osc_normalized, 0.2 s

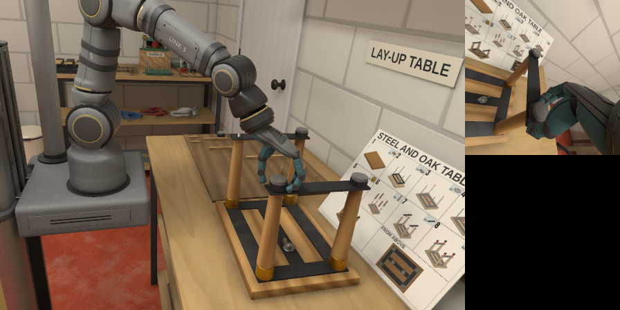R 400 -289 258, -2 1 -100, 80 -60 -2, 41, tips 12 13 104, 20 66 105, 6 66 105. Base. Camera 119 -835 571, 30 87 -40, 95 -29 9

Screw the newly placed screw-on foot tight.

[0.008, -0.005, 0.001, -0.007, 0.005, 0.550, 0.00, 0.000, 0.000, 0.000, 0.000, 0.000, 0.000, 0.000, 0.000, 0.000, 0.000, 0.000, 0.000]
